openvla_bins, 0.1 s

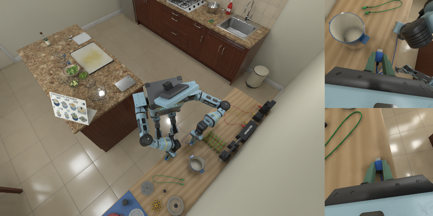R 42 507 1596, -44 78 43, -69 -61 39, 20. L 280 328 1502, -35 82 46, -77 -53 35, 20. Base. Camera 1643, -2 -52 -85

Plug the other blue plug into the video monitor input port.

128 126 125 128 128 128 0 128 126 125 128 126 125 0 128 128 128
